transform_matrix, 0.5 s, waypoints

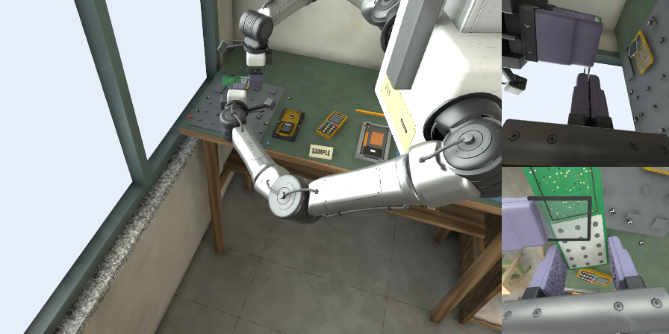R 373 -384 1047, 0 2 -100, -2 -100 -2, 51. L 422 -343 1038, -11 -99 -2, 0 2 -100, 0. Base. Camera 433 661 1787, -3 -67 -74, -100 4 1
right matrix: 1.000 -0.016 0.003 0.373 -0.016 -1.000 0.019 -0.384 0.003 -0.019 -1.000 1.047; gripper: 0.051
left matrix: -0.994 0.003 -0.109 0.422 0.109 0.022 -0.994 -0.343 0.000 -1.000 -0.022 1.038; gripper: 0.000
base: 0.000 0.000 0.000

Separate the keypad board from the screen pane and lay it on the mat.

right matrix: 0.999 -0.047 0.001 0.375 -0.047 -0.999 -0.001 -0.392 0.001 0.001 -1.000 1.045; gripper: 0.041
left matrix: -0.994 0.001 -0.110 0.425 0.110 0.024 -0.994 -0.336 0.001 -1.000 -0.024 1.037
